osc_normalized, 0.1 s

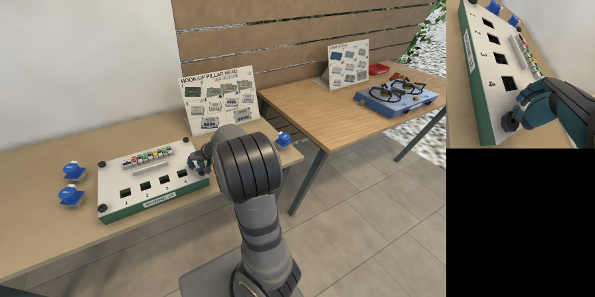R 484 14 82, 0 0 -100, 84 55 1, 14, tips 16 38 98, 18 65 105, 3 65 105. Base. Camera 15 125 665, 64 -30 -70, -43 -90 0

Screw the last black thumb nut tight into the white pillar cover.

[0.039, 0.028, 0.000, 0.000, 0.000, 0.000, -0.11, -0.011, -0.036, -0.001, 0.000, 0.000, 0.000, 0.000, 0.000, 0.000, 0.000, 0.000, 0.000]
